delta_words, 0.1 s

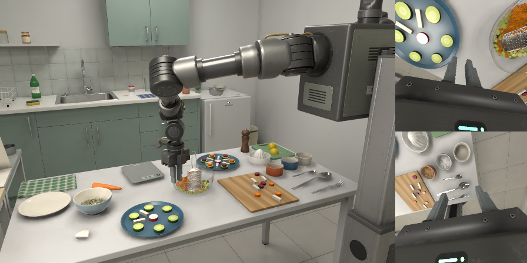R 590 293 1500, 0 100 0, 93 0 36, 60. L -89 533 1107, 0 100 0, 70 0 71, 19. Base. Camera 665, 0 29 96, 100 1 0

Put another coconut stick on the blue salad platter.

R away 1 L right 49 up 10 away 27 cw 4 B500500500
